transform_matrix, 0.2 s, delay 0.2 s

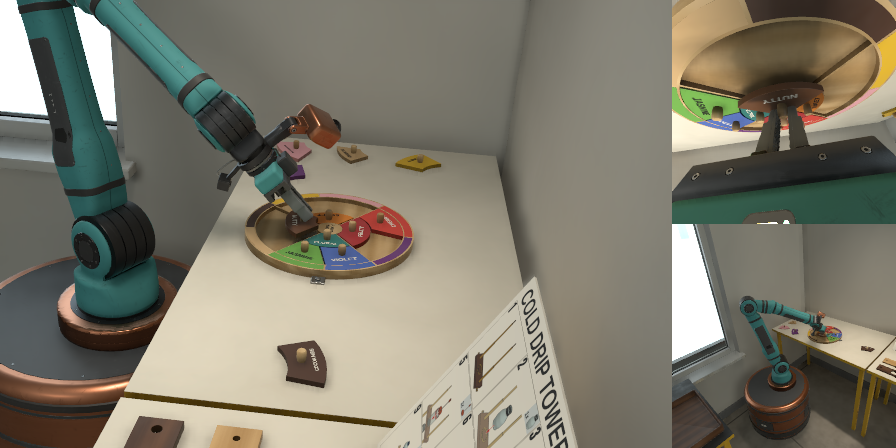R 501 36 51, 54 36 -76, -55 83 0, 13. Base. Camera 1132 -1115 687, -39 80 -45, 88 46 6
matrix: -0.638 -0.554 0.535 0.501 -0.422 0.833 0.359 0.036 -0.644 0.003 -0.765 0.051; gripper: 0.013
base: 0.000 0.000 0.000

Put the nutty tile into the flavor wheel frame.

matrix: -0.638 -0.554 0.535 0.500 -0.422 0.833 0.359 0.036 -0.644 0.003 -0.765 0.048; gripper: 0.000
